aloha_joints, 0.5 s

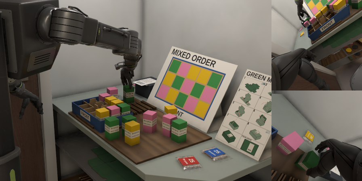R joints 72 9 -97 40 94 -35 -30, 675 -49 95, 11 -13 -99, 59 80 -4, 60, tips 13 3 104, 20 75 106, 5 75 105, -8 35 53, -18 34 47. L joints -45 9 -9 140 0 -62 1, 240 156 53, -8 0 -100, -98 21 8, 81, tips 13 10 103, 18 -89 104, 3 -90 105, -11 -90 102, -24 -88 86. Torso joints 798. Base. Camera -823 -977 678, 81 48 -33, 51 -86 0
[-0.788, 0.151, -0.160, 2.448, -0.002, -1.080, 0.013, 1.00, 0.013, 0.010, 0.103, 0.018, -0.089, 0.104, 0.003, -0.090, 0.105, -0.011, -0.090, 0.102, -0.024, -0.088, 0.086, 1.254, 0.163, -1.699, 0.693, 1.645, -0.603, -0.523, 0.74, 0.013, 0.003, 0.104, 0.020, 0.075, 0.106, 0.005, 0.075, 0.105, -0.008, 0.035, 0.053, -0.018, 0.034, 0.047, 0.798, 0.000, 0.000, 0.000]

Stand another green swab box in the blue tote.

[-0.789, 0.151, -0.160, 2.448, -0.001, -1.078, 0.013, 1.00, 0.013, 0.010, 0.103, 0.018, -0.089, 0.104, 0.003, -0.089, 0.105, -0.011, -0.090, 0.102, -0.024, -0.088, 0.086, 1.226, 0.084, -1.499, 0.434, 1.870, -0.781, -0.832, 0.74, 0.013, 0.003, 0.104, 0.020, 0.076, 0.106, 0.005, 0.075, 0.105, -0.008, 0.034, 0.055, -0.017, 0.032, 0.050, 0.798, 0.000, 0.000, 0.000]
